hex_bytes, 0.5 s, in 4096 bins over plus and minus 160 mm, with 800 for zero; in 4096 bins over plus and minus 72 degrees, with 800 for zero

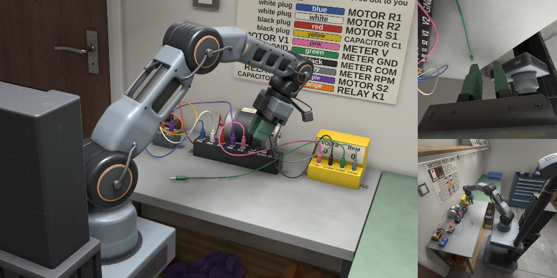R 145 538 1243, -43 89 -16, 36 1 -93, 21. Base. Camera 1492, 1 41 91, 100 -3 0

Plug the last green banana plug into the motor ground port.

58A5CBD7B9AF52B9E7C5C800800800
